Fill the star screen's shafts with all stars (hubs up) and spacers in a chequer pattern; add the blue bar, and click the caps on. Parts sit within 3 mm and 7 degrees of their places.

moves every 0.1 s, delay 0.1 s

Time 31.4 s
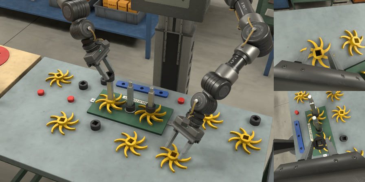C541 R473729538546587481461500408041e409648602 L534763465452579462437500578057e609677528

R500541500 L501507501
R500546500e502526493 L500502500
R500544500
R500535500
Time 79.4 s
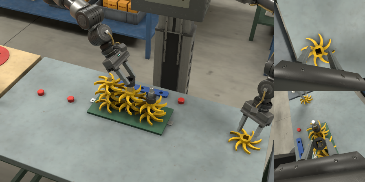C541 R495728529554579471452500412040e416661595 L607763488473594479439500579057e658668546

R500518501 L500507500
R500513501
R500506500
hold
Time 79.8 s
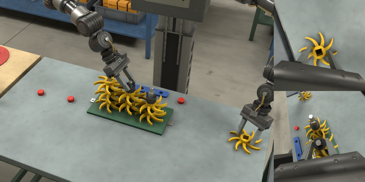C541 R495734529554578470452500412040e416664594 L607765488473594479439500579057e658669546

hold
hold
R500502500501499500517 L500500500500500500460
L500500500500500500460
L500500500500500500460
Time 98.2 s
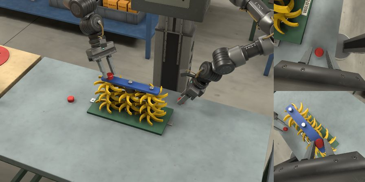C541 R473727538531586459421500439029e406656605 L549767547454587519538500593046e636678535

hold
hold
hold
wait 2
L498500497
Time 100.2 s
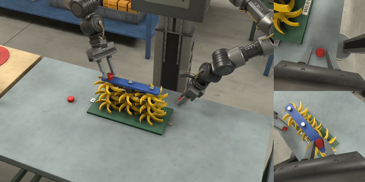C541 R473727538530587460421500439029e406655605 L549767546454587519538500593046e636678535

L500500501500500500460
L500500501500500500460
L500500500500500500471
hold
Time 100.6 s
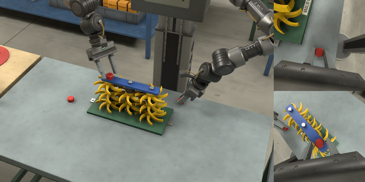C541 R473726538530587460421500439046e406654605 L549767546454587519538500593029e636678535

R499496501 L500496500
R497489502 L499489499
R486486504 L495478497
R469491507 L490465494
R455503509 L485456491e492470494
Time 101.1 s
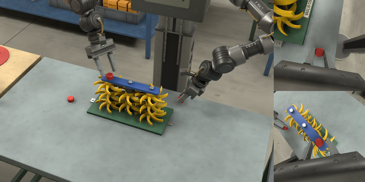C541 R470722539530587460421500439046e403652609 L548761545454587519538500593029e636673534

R450518511 L480452487e486466492
R451531511 L478452486
R454538509e483520527 L477452484
R457540509e486520524 L476455482
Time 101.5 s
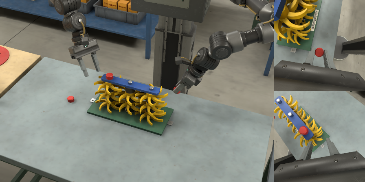C541 R451730542530587460421500439046e395659621 L540742540454587519538500593029e630660531

R458542509500500500500e489522521 L474457481
R460541509e492520518 L470463479
R462538508 L464471475
R471531507 L461481474
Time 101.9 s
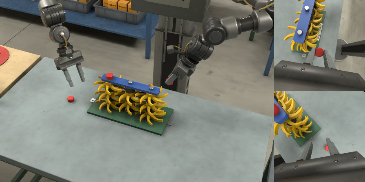C541 R434747545531587461421500439046e391667628 L529726531454587519538500593029e619650529

R482523504 L463491475500500500500
R492513501 L471496479
R498506500 L481499485
R501501500 L490499492
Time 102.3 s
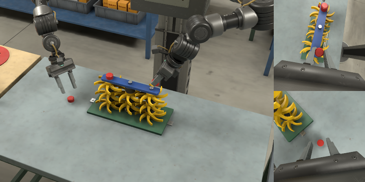C541 R427755547531587461421500439046e391670630 L516722522454587520538499592029e606649528

hold
hold
hold
hold
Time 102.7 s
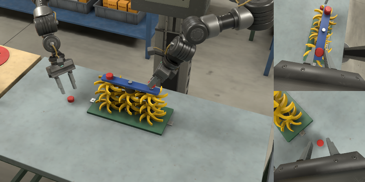C541 R428755547531587461421500439046e391670630 L514722521454587519538500593029e605649528

hold
hold
L501500501
L501500502
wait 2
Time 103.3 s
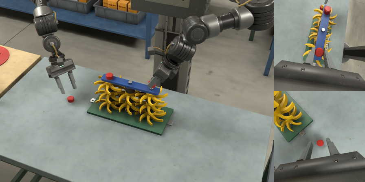C541 R428755547531587461421500439046e391670630 L514722521454587519538500593029e605649528

hold
R500506500 L501504500
R501513500 L501508501
R501523501 L500512501
R501527501 L500512500
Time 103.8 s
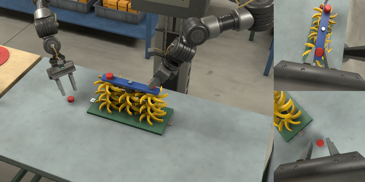C541 R428760547531587461421500439046e392673629 L514725521454587519538500593029e605650527

R501524501 L500512500
R501516500 L500512500
L501513500
R500503500 L501516500
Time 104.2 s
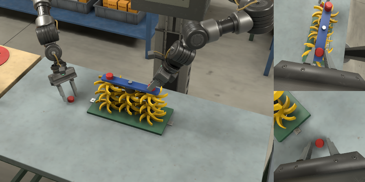C541 R428767547531587460421500439046e393677628 L514727521453586519538501593029e605652527

hold
hold
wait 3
R499501497
R499501496
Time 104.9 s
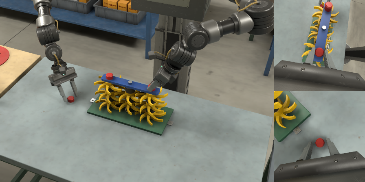C541 R428767547531587460421500439046e393677628 L514727521452586519538501593029e605653527

R499501496
hold
hold
hold
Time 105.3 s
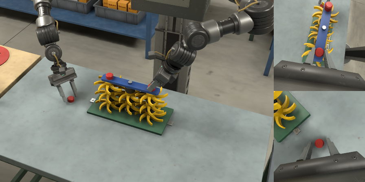C541 R428767547531587460421500439046e393677627 L514727521452586519538501593029e605653527

L501510500
L501506500
L500502500
L500498500
hold
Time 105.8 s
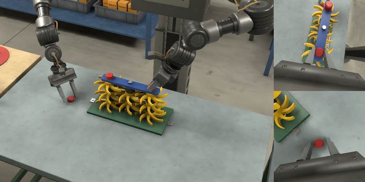C541 R428767546531587460421500439046e393677627 L514727521453586519538500593029e605652527

L500497500
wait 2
R500500500500500500460 L500497500500500500528
R500500500500500500460
R500500501500500500460
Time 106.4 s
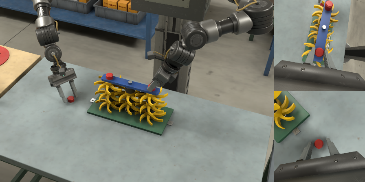C541 R428767546531587461421500439045e393677627 L514727521454587519538500593030e605652527

R500500501500500500463
hold
hold
R501496500 L502498500
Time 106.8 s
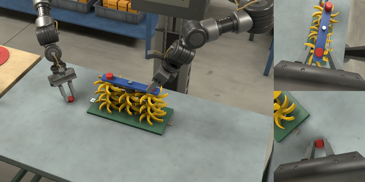C541 R428767546531587461421500439029e393677627 L514726521454587519538500593057e605651527

R501488500 L505493499500499500500
R505476498 L514487497500495500500
R514463496 L527484493500491500500
R524454493 L539484490500487500500
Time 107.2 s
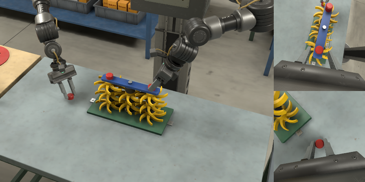C541 R430759546531587460421500439029e392673628 L519722520453587516532500595057e611649528

R531451491 L545486488500486500500
R534451490e505473485 L548488487500485500500
R533452490e507472484 L548490487501484500500e547497514
R533454491e509473482 L544492488501485500500e543496515
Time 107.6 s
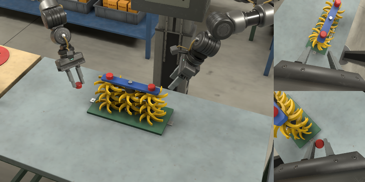C541 R443739542530587460421500439029e394662623 L538717515450587506512500599057e630648533

R536454490e512473480 L538494489500487500500
R538458489 L529497492500490500500
R539461488 L520501495500493500500
R542470487 L511502497
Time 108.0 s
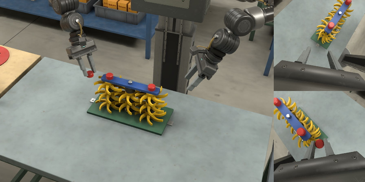C541 R457722538530587460421500439029e399652614 L550715512450586498497500600057e642648537

R547483486
R552494485
R554500484
R554505485e535498464
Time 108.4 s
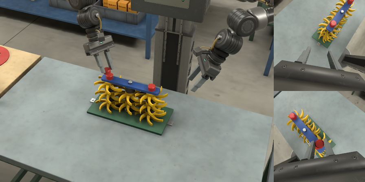C541 R477717533530587461421500439029e411649601 L551716512450586498496500600057e643648538

R549509486
R538510490
R525509494
R513505497
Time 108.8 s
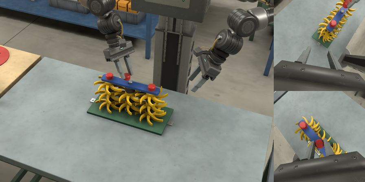C541 R493721529530587461421500439029e421650592 L552716511450586498496500600057e643648538

R505503499
hold
hold
hold
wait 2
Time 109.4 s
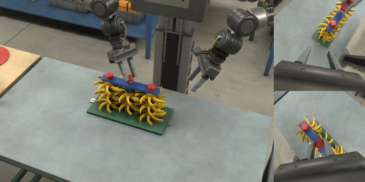C541 R495722528531587461421500439029e423651590 L551716511450586498496500600057e643648538

R499499502
hold
R500499501
hold
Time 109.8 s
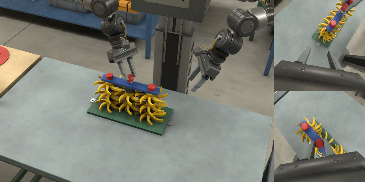C541 R495722528531587460421500439029e423651590 L551716512450586498496500600057e643648538

hold
R500504501
R500508501
R500512501
R500512500
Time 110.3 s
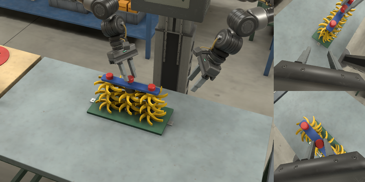C541 R495724529531587460421500439029e423652589 L551716512450586498496500600057e643648538

R500512501
R499513500
R499512500
R499515501
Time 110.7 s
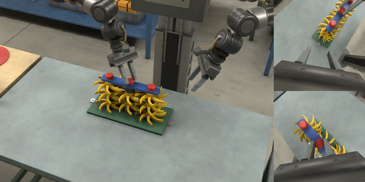C541 R495726529531586459421500439029e423655590 L551716512450586498496500600057e643648538

hold
hold
R499514500
hold
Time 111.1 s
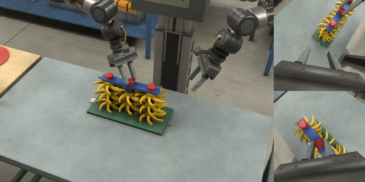C541 R495727529531585459421500439029e422655590 L551716512450586498496500600057e643648538

hold
R499510500
R499505500
R500501500
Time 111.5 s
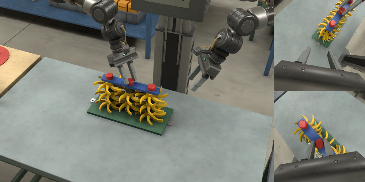C541 R495727529531586459421500439029e423655590 L551716512450586498496500600057e643648538

R500498500
R500497500
hold
hold
R500497500500500499528
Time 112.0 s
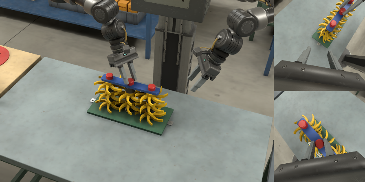C541 R495727529530587461421500439029e423654589 L551716511450586498496500600057e643648538

hold
hold
hold
hold
hold
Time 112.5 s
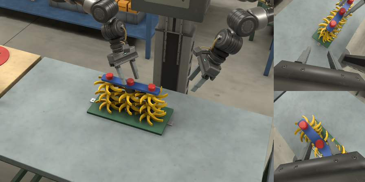C541 R495726529531586460421500439057e423654589 L551716512450586498496500600057e643648538

R499497502
R498491504
R495481509
R491471518
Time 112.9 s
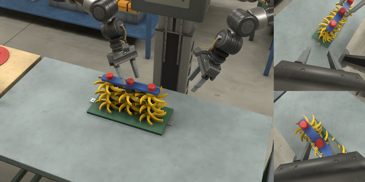C541 R494724529531586461421500439057e422652591 L551716511450586498496500600057e643648538

R488465527
R484464533
R484467533e480474526
R485472530
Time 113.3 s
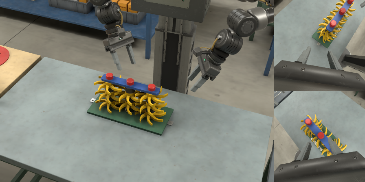C541 R489710540531586460421500439057e414642600 L551716512450586498496500600057e643648538

R488480524
R492490517
R496497509
R498499503
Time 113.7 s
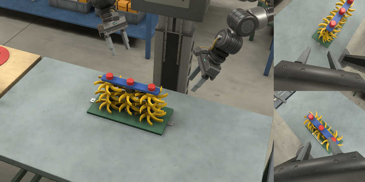C541 R485703548531586460421500439057e410638605 L551716512450586498496500600057e643648538

hold
hold
hold
hold
